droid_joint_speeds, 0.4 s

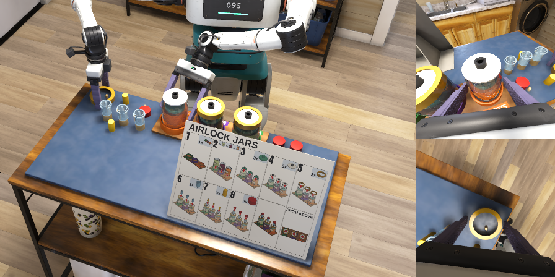R joints 120 104 -123 124 -98 91 -65, 291 -450 30, 0 1 -100, -100 5 0, 105. L joints 100 -9 -110 112 39 -74 108, 406 -172 84, 66 -38 -65, -49 -87 0, 103. Torso joints 378. Base. Camera 1689 -67 1318, -69 0 -73, -4 100 4

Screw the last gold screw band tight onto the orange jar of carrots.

[0.00, 0.00, 0.00, 0.00, 0.00, 0.00, 0.00, 0.41, -0.02, -0.01, -0.02, 0.00, -0.03, -0.01, 0.01, 0.19, 0.000, 0.000, 0.000, 0.000]
